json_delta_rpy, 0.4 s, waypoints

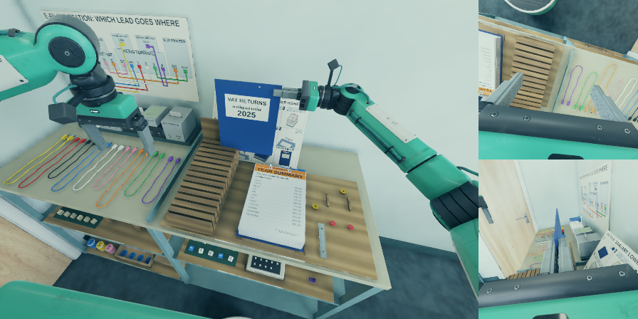R 745 -12 388, 9 100 0, 100 -9 -1, 3. L 435 324 379, 0 0 -100, 0 100 0, 110. Base. Camera 137 14 679, 70 11 -70, 16 -99 0

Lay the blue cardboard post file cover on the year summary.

{"right": {"position": {"x": -0.8, "y": -122.6, "z": -3.4}, "rotation": {"roll": 1.2, "pitch": 6.5, "yaw": 0.1}, "grip": 0.00}, "left": {"position": {"x": -0.3, "y": -0.8, "z": 0.3}, "rotation": {"roll": 0.1, "pitch": 0.0, "yaw": 0.0}}, "base": {"forward": 0.1, "left": -0.1, "turn_left": 0.0}}
